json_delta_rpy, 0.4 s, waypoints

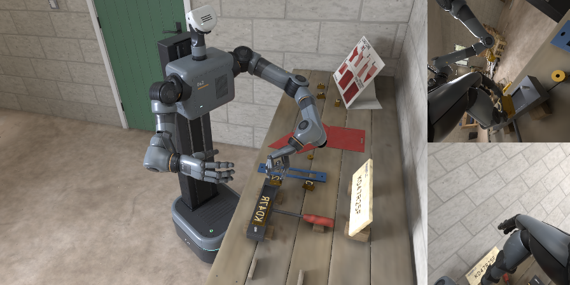R 560 -312 355, 29 94 -16, 95 -27 13, 96, tips 17 -13 122, 29 106 123, 6 107 125, -18 107 121. L 572 -62 129, 32 -45 -83, 75 66 -7, 16, tips 17 -24 123, 25 -68 124, 6 -45 63, -14 -43 56. Base. Camera 1228 -823 1056, -65 47 -60, 63 77 -8

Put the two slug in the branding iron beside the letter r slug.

{"right": {"position": {"x": -0.3, "y": -0.2, "z": 0.1}, "rotation": {"roll": 0.0, "pitch": -0.1, "yaw": 0.1}}, "left": {"position": {"x": -1.1, "y": -41.0, "z": -18.2}, "rotation": {"roll": -2.2, "pitch": 1.9, "yaw": -2.6}, "grip": 0.02, "thumb": {"thumb_x": 2.9, "thumb_y": -14.2, "thumb_z": -3.1}, "index": {"index_x": -1.0, "index_y": 13.8, "index_z": -4.3}, "middle": {"middle_x": 0.0, "middle_y": 0.0, "middle_z": -0.1}, "ring": {"ring_x": 0.1, "ring_y": -0.2, "ring_z": -0.3}}, "base": {"forward": -0.1, "left": 0.0, "turn_left": 0.0}}
